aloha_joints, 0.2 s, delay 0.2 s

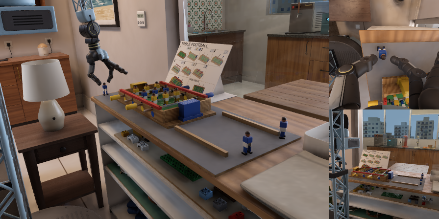R joints -56 55 -8 120 33 0 17, 462 387 95, 14 0 -99, 99 3 14, 31, tips 0 -29 176, 30 124 157, 0 26 178, -30 125 157. Torso joints 730. Base. Camera 53 -1098 420, 44 84 -32, 88 -48 -6
[-0.977, 0.953, -0.147, 2.101, 0.575, -0.009, 0.297, 0.21, 0.000, -0.029, 0.176, 0.030, 0.124, 0.157, 0.000, 0.026, 0.178, -0.030, 0.125, 0.157, 0.730, 0.000, 0.000, 0.000]

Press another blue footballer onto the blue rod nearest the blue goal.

[-0.951, 1.005, -0.116, 2.076, 0.568, -0.046, 0.291, 0.21, 0.000, -0.029, 0.175, 0.030, 0.124, 0.157, 0.000, 0.026, 0.178, -0.030, 0.124, 0.157, 0.730, 0.000, 0.000, 0.000]
